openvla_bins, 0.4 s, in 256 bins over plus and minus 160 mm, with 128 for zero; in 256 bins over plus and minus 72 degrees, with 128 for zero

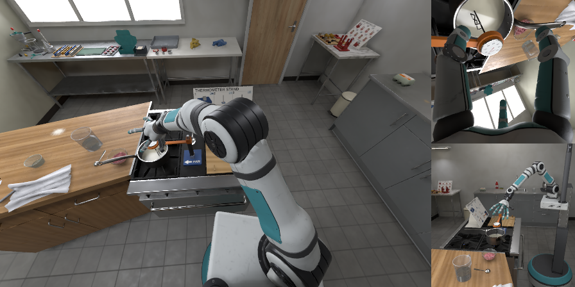R -349 -44 816, -62 17 77, -64 -68 -36, 158, tips 0 -90 146, 86 -28 147, 53 73 147, -53 73 147, -86 -28 147. Base. Head 8 52. Camera 908, 0 -61 -79

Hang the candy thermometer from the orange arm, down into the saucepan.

171 131 76 118 136 122 255 128 128 128 128 128 128 128 128 128 128 128 128 128 128 128 128 128 128 128 128
